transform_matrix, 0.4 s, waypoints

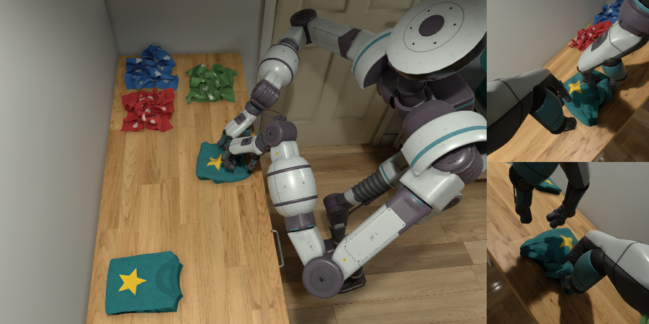R 571 -238 840, 6 0 -100, 95 32 5, 25, tips 21 35 153, 30 81 154, 6 80 155. L 573 -110 898, 0 0 -100, -92 40 0, 40, tips 21 -27 153, 30 -88 155, 5 -88 154. Base. Camera 801 720 2019, -17 -59 -79, -98 20 5
right matrix: -0.315 0.947 0.059 0.571 0.949 0.316 -0.004 -0.238 -0.022 0.055 -0.998 0.840; gripper: 0.025; thumb: 0.021 0.035 0.153; index: 0.030 0.081 0.154; middle: 0.006 0.080 0.155
left matrix: -0.402 -0.915 0.000 0.573 -0.915 0.402 -0.002 -0.110 0.002 -0.001 -1.000 0.898; gripper: 0.040; thumb: 0.021 -0.027 0.153; index: 0.030 -0.088 0.155; middle: 0.005 -0.088 0.154
base: 0.000 0.000 0.000

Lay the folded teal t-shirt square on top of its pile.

right matrix: -0.315 0.947 0.058 0.558 0.949 0.315 -0.003 -0.241 -0.021 0.054 -0.998 0.840; gripper: 0.045; thumb: 0.022 0.025 0.154; index: 0.030 0.090 0.155; middle: 0.006 0.090 0.155
left matrix: -0.402 -0.916 0.000 0.573 -0.916 0.402 -0.002 -0.110 0.001 -0.001 -1.000 0.898; gripper: 0.041; thumb: 0.021 -0.028 0.153; middle: 0.006 -0.088 0.155
